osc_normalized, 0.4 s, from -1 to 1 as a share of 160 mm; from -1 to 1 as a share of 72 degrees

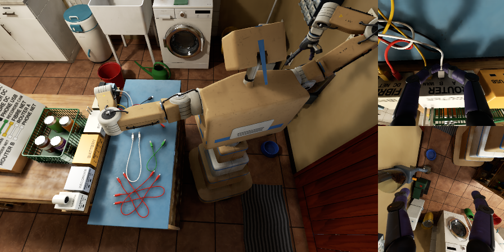R 227 -439 265, 0 0 -100, 0 100 0, 126, tips 0 -74 146, 0 74 147. L 237 680 58, 8 28 -96, -96 29 0, 2, tips 0 10 145, 0 -8 145. Base. Camera -453 344 1077, 47 -9 -88, -24 -97 -3

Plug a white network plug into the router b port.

[0.000, -0.003, -0.001, 0.000, 0.000, 0.000, -1.00, 0.000, 0.000, 0.000, 0.000, 0.000, 0.000, 0.006, 0.020, 0.004, 0.000, 0.000, 0.000, 1.00, 0.000, 0.020, 0.009, 0.000, -0.027, 0.015, 0.000, 0.000, 0.000]
